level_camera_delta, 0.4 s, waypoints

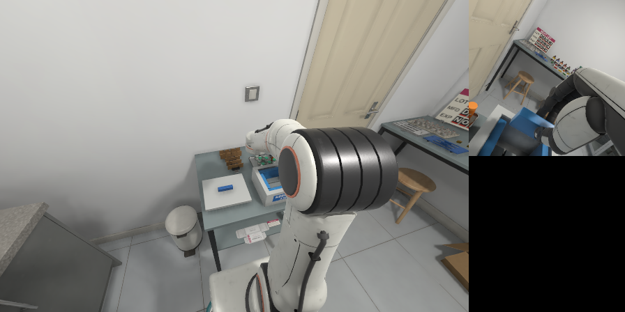R 297 537 565, 37 92 10, 90 -39 22, 14, tips 22 47 177, 34 82 179, 9 83 178, -14 61 80, -31 60 73. Base. Camera 710, 0 65 76, 100 0 0

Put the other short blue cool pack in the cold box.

R501547500501501500486t505526492i497485494m499488495r500500500l501499500 B500500500
